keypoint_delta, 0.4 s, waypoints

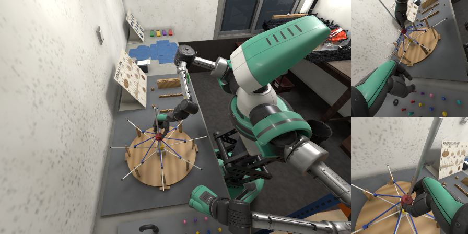R -93 643 492, -26 91 -33, -78 0 62, 13, tips 15 27 124, 16 66 125, 6 44 63, -10 42 56, -22 42 51. L 85 653 184, 0 100 0, 67 0 -74, 4, tips 15 -33 125, 15 -61 126, 7 -44 74, -10 -40 66, -21 -39 60. Base. Camera 826, -1 73 69, 100 2 0

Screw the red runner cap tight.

R506500494489501505489500519t500497500i500503500m500500500r500499501l500500500 L500500501503500497497500503t500500500i500500500m500500499r500500500l500500500 B500500500
